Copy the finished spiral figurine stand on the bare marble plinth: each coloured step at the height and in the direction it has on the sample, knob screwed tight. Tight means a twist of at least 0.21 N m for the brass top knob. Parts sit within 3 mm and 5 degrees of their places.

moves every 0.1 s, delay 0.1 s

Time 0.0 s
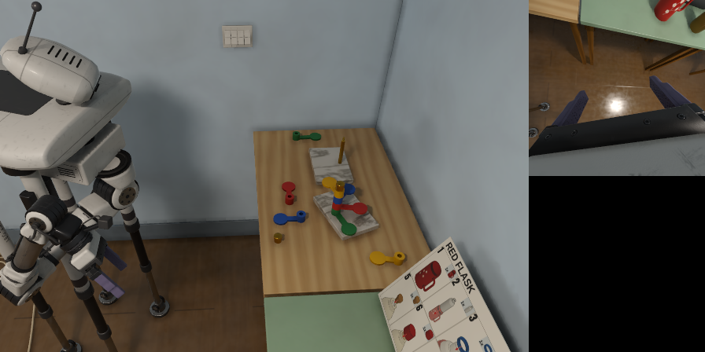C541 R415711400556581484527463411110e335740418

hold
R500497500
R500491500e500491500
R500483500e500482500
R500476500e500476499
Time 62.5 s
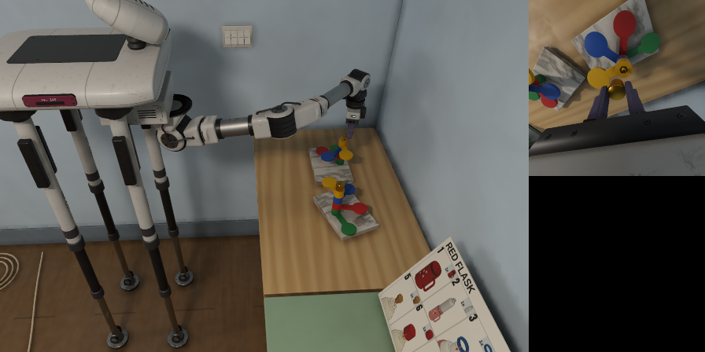C541 R582736588500600500519500598028e513683531

R497501504
R497501504
R497501504
R496501505
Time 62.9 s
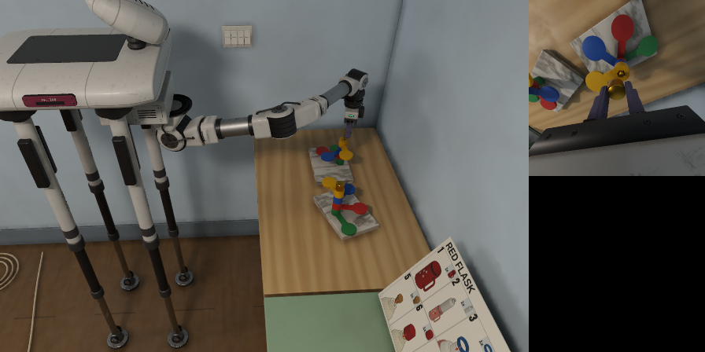C541 R581736590500600500519500598028e513683531

R496501505
R497501504
R497501504
R497502504
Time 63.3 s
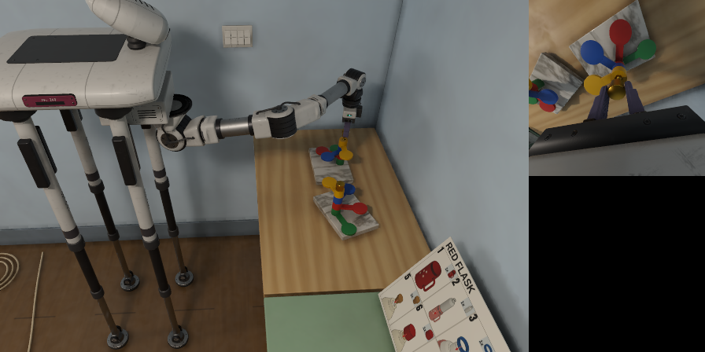C541 R580737592500600500519500598028e513683531

R498503503
R499504502
R500505501
R500505500
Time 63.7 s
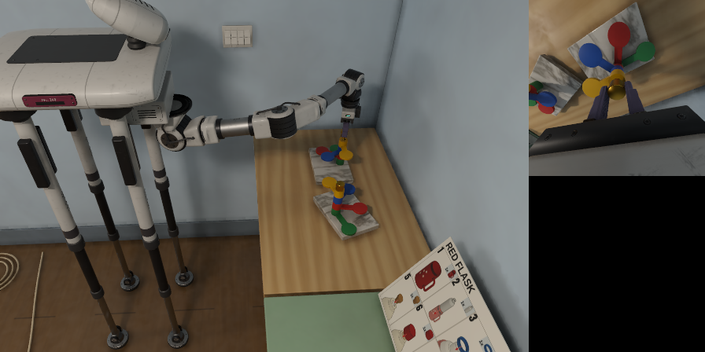C541 R579738593500600500519500598028e513684531

R500505500
R500505500
hold
hold
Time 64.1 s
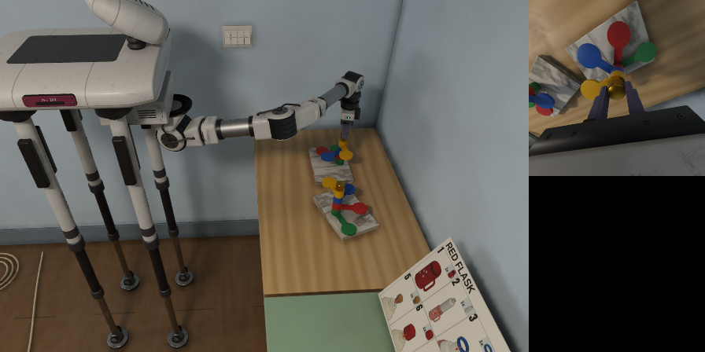C541 R579741593500600500519500598028e514685531

hold
hold
R499499500500523500500
R500499500500545499500
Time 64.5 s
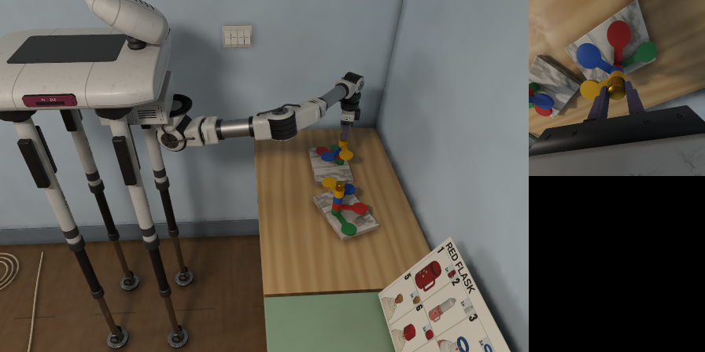C541 R579741593500600500521500598028e514685531

R500499500500556499500
R500499500500557499500
R500499501500557499500
R500499501499557499500
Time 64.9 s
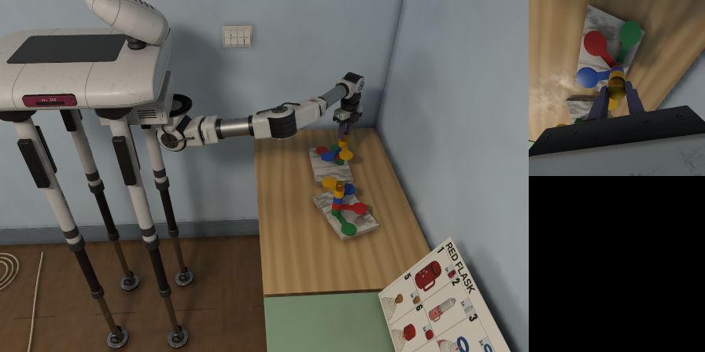C541 R579741593500600500585500553028e513684531

R501499501499557499500
R501499501500557498500
R501499501500556498500
R501499500500556498500
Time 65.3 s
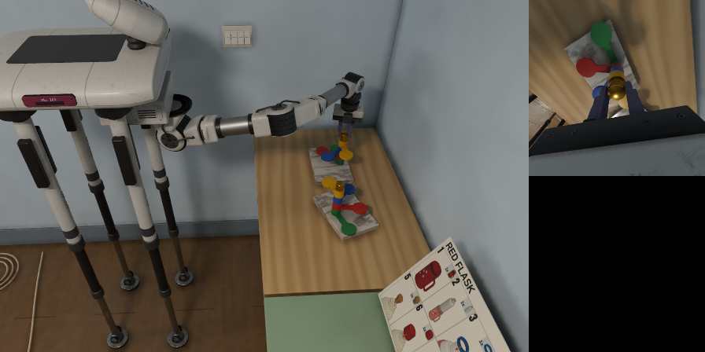C541 R579741593499600500596501473028e513682532

R502499500499557498500e498490502
R502499500499557498500
R502499500499557498500
R502499500499557498500
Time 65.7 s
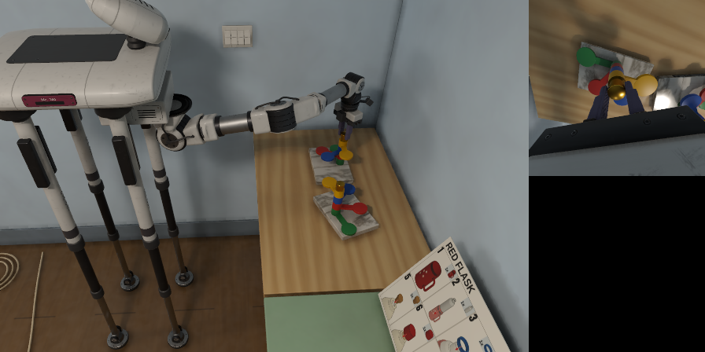C541 R579741593499600501537501407028e512679532

R502499500498557498500
R502499499498557498500
R502499499498557498500
R502499499498557499500
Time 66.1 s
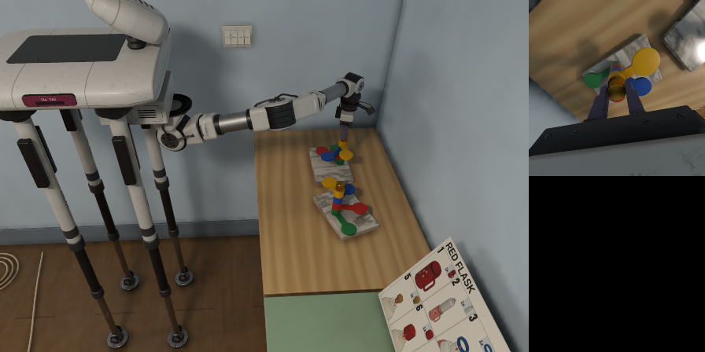C541 R579741593499600501467501406028e512677533

R502499499498557499500
R501499499498557499500
R501499498499557499500
R501499498499557499500
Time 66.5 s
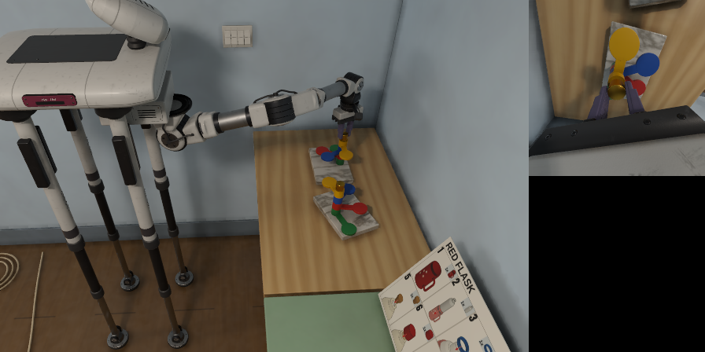C541 R579741594500600500408500460028e511674534

R501499498499557499500
R501499499499554499500
R500499499499535499500
hold
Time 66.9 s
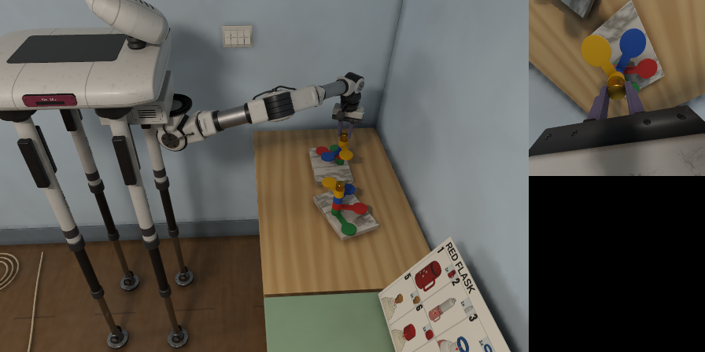C541 R579742594499600500407499536028e510671536

hold
R500498498
R500499498499500499511
hold
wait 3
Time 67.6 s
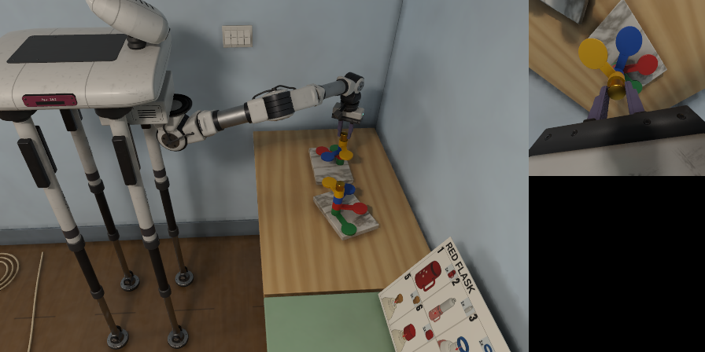C541 R579741593500600500409500541034e510671536

hold
R500500500500496500500
R500500500500478501500
R500500500500458501500
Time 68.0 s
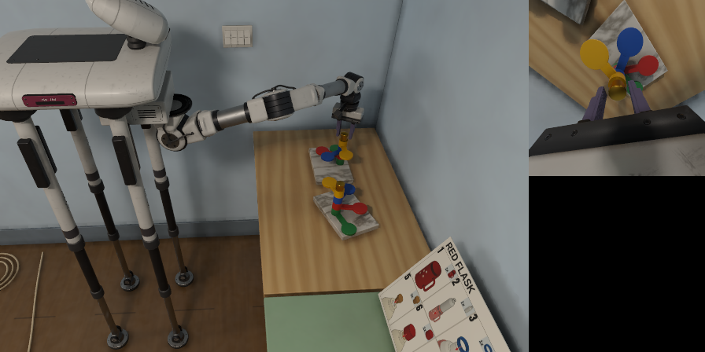C541 R579741593500600500408500539039e510670536

R501501501501447501500
R500501500501445501500
R500500500500445501500
R500500500500445500500
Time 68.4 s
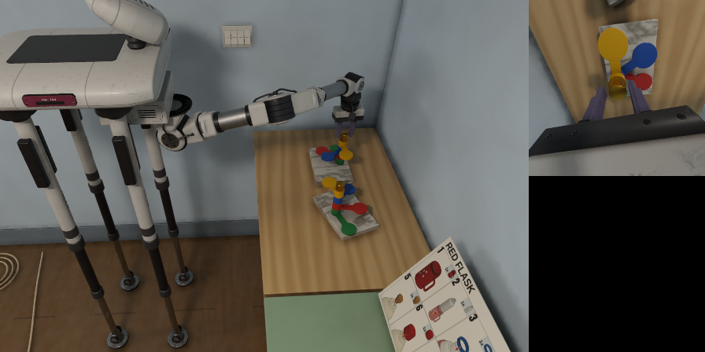C541 R579741593500600500407500462039e511674534

R500500501501445500500
R500500500501445501500
R500500500500445501500
R500500500500445501500
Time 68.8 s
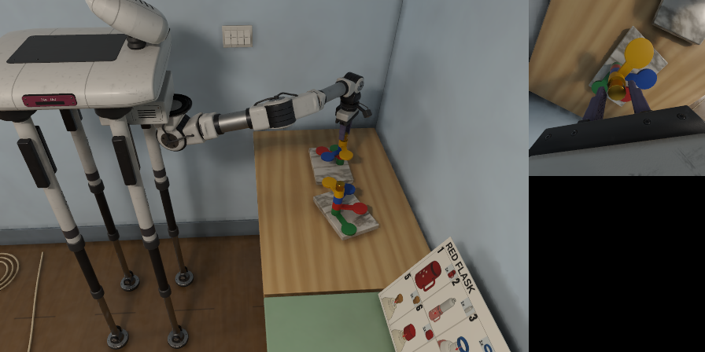C541 R579741593500600500462500407039e512677533

R500500500500445501500
R500500499500446501500
R500500500501446501500
R500500500501445501500
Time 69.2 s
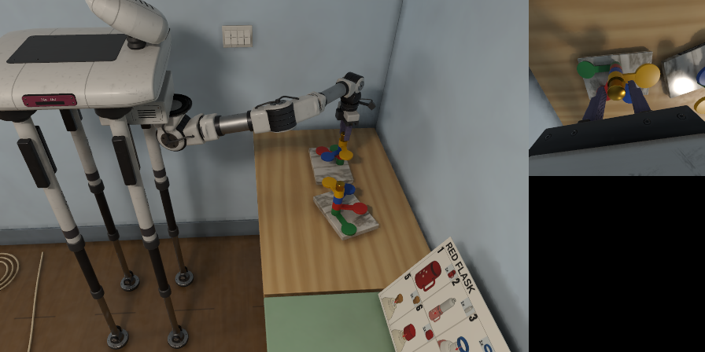C541 R579741593500600499539500408039e513680532

R500500500501445501500
R500500500500445500500
R500500500500445500500
R500500501500445501500
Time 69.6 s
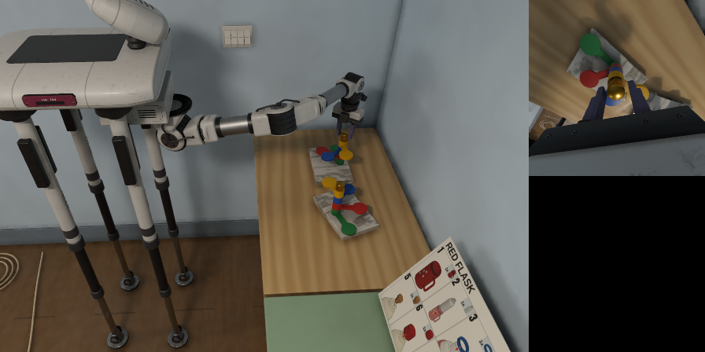C541 R579741593500600500593500464039e513682531

R500500500501445501500
R500500500501445501500
R500501500500445501500
R500500501500445501500
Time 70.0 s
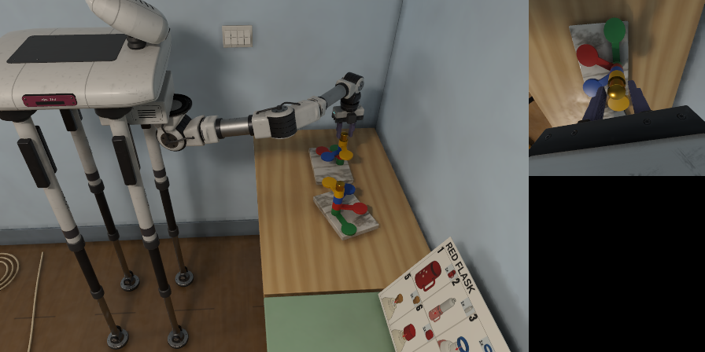C541 R579741593500600500595500532039e513684531

R500500501500445501500
R500500499500446501500
R500500500500446501500
R500500500501449501500
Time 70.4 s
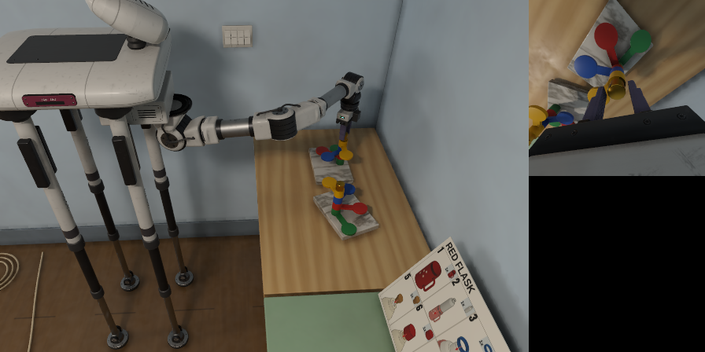C541 R579741593500600500543500590039e514685531

R500500500501467501500
R500500500500487500500
hold
R500500500500500500460
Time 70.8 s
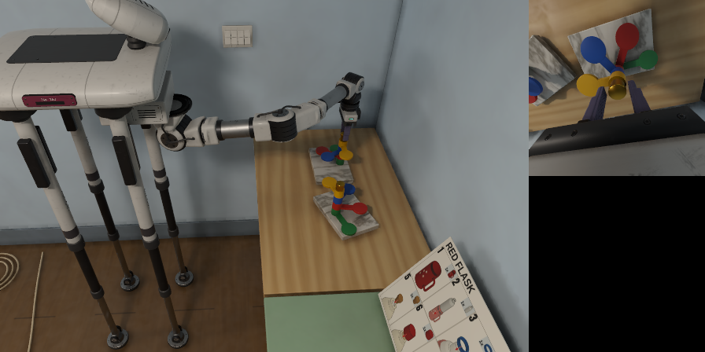C541 R579741593500600500495500600039e514686531

hold
hold
hold
hold
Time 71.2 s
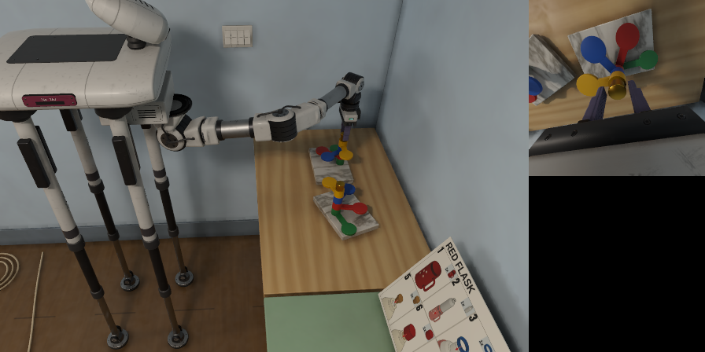C541 R579741593500600500495500600029e514686531

hold
R500500500499504500500
R500500500499522499500
R500500499499542499500
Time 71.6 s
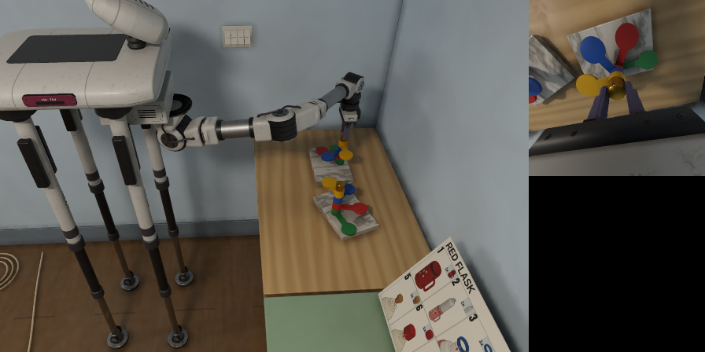C541 R579741593500600500497500600028e514686531

R500500499499553499500
R500500499499555499500e499492502
R500500500499555499500
R500500500499555499500
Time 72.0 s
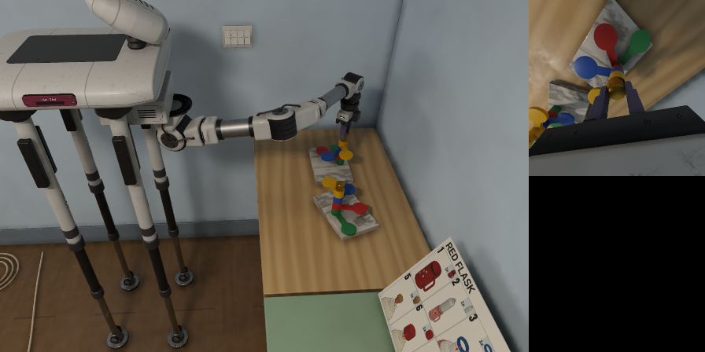C541 R579741593500600500561500579028e513685531

R500500500500555499500
R500500500500555499500
R500500500499555499500
R501500500499555499500
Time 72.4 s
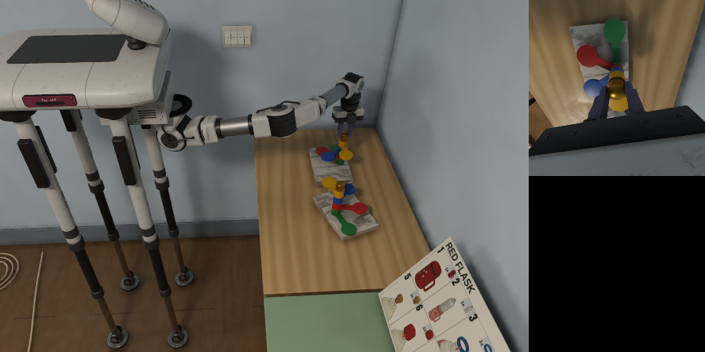C541 R579741593499600500599501512028e513683532

R501500500499555498500
R501500500499555498500
R501500500499554498500
R501500500499554498500
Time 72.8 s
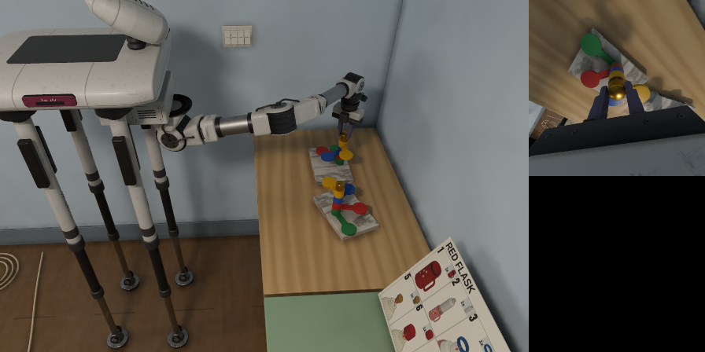C541 R579741593499600500578501437028e513681532

R501500500498555498500
R501500499498555498500
R501500499498555498500
R501500499498555499500
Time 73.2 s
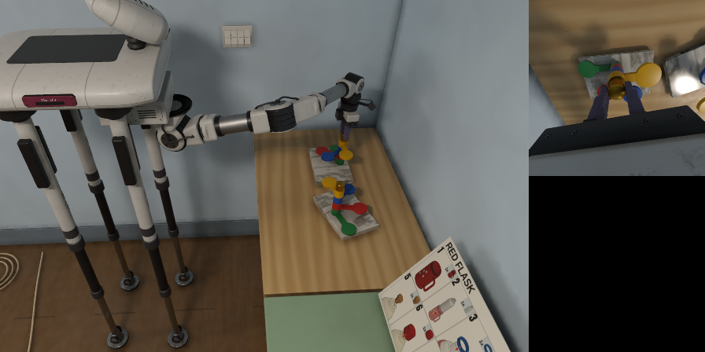C541 R579741593499600501510501401028e512679532

R501500499498555499500
R501500499498555500500
R501500499498555500500
R501500499498555500500
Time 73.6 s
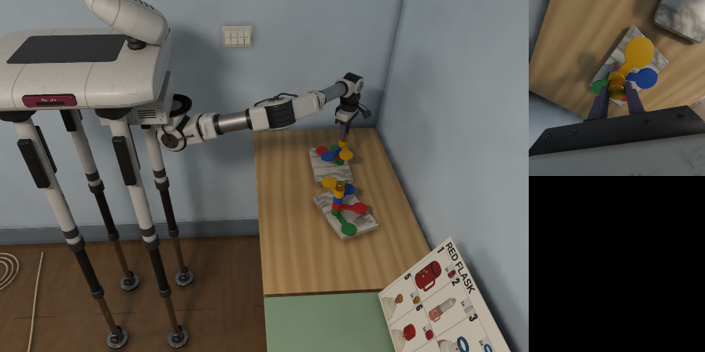C541 R579742593500600501436501423028e512676533

R501500499498555500500
R501500499499555500500e497489507
R501500499499555500500
R501500499499551499500
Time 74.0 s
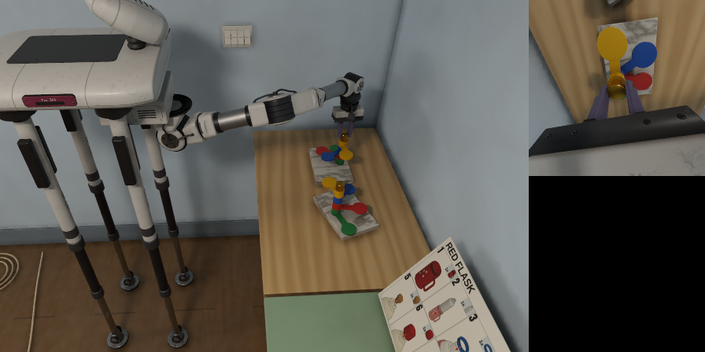C541 R579742594500600500400500492028e511673535

R501500499499533499500
R501500499499513500500
hold
hold
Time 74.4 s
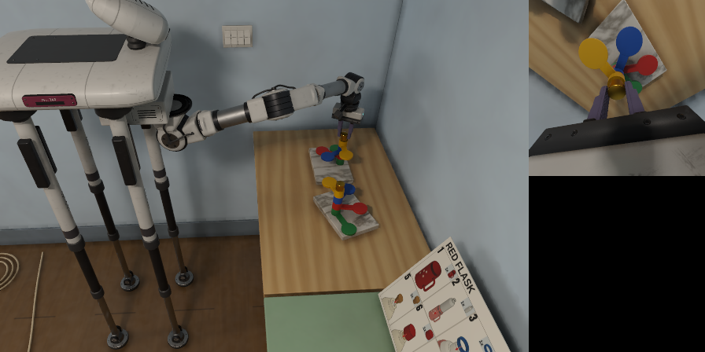C541 R579742594499600500408499540028e510671536

R500500499500500499511
hold
hold
hold
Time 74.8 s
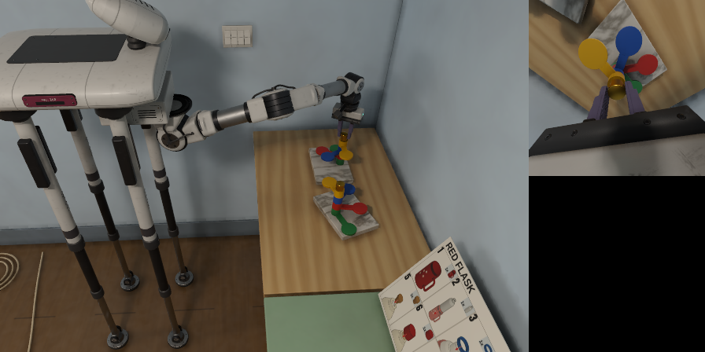C541 R579742593500600500409500541035e510670536

R500500500500495500500
R500500500500477500500
R500500500500458501500
R500500500500448501500
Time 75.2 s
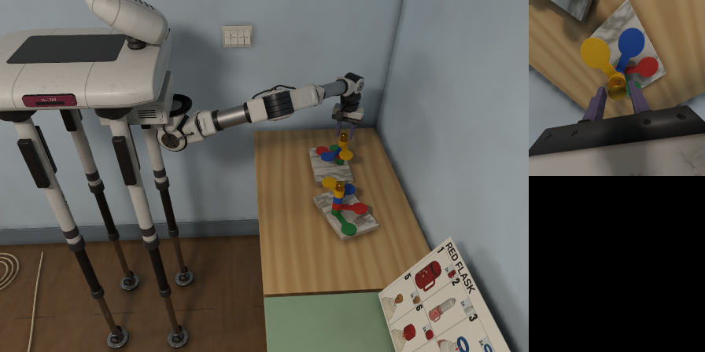C541 R579742593500600500404500528039e510671536

R500500500500445501500
R500500500500445500500
R500500500500445500500
R500501500501445501500
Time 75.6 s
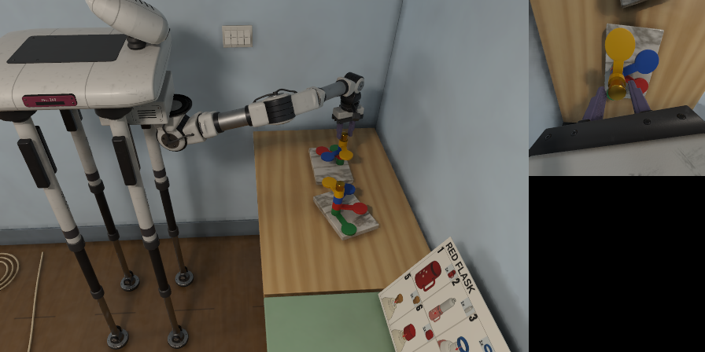C541 R579741593500600500417500445039e511675534

R500501500501445501500
R500500500500445501500
R500500500500445501500
R500500500500445501500
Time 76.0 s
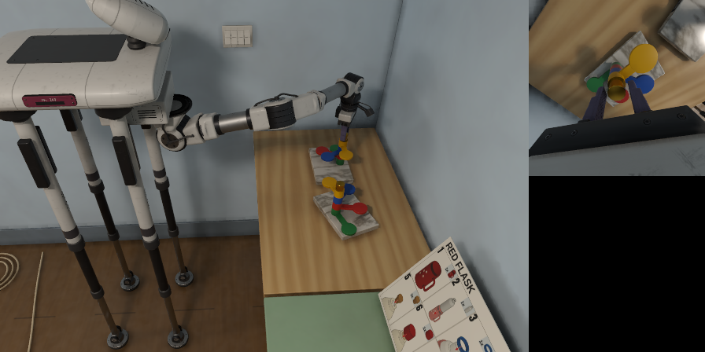C541 R579742593500600500482500402039e512678533

R500500500501446501500
R500500500501446500500
R500500500501445500500
R500500500500445501500
